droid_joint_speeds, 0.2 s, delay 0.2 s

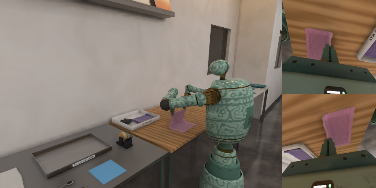R joints 67 38 -59 107 114 -110 7, 470 -122 157, 1 31 -95, -100 1 -1, 3. L joints 80 32 -76 106 117 -119 22, 459 112 153, 2 -3 -100, 100 -1 2, 4. Torso joints 322. Base. Camera -444 1450 706, 68 -70 -22, -71 -70 -1

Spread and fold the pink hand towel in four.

[-0.11, -0.25, 0.05, -0.56, -0.28, 0.12, -0.46, 1.00, -0.21, -0.20, 0.11, -0.54, -0.35, 0.14, -0.47, 0.95, 0.000, 0.000, 0.000, 0.00]
